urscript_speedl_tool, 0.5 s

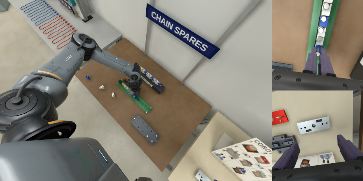R 464 734 -288, 0 100 0, -68 0 73, 94. L -12 833 296, -1 100 -2, 72 2 70, 11. Base. Head 47 69. Camera 921, 0 93 36, 100 0 0

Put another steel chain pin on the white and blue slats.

speedl(in_tool([0.000, 0.000, 0.000, 0.00, 0.00, 0.00]), a=5) # right
rq_move(0) # right
speedl(in_tool([0.001, -0.001, 0.021, 0.01, 0.00, 0.00]), a=5) # left
rq_move(199) # left
set_base([0.000, 0.000, 0.000])
set_head([0.00, 0.00])
